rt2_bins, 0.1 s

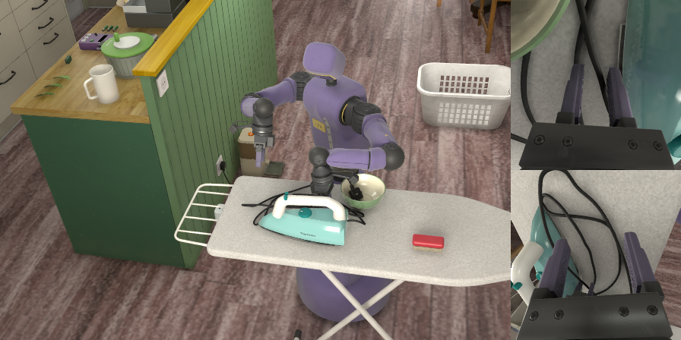R 436 49 1017, 31 15 -94, -70 -63 -33, 52. L 358 282 915, 3 22 -97, 85 50 14, 22. Camera 1345 1321 2194, -45 -65 -61, -77 63 -9

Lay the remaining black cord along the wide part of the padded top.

0 128 128 128 128 128 128 58 126 126 139 127 126 126 90
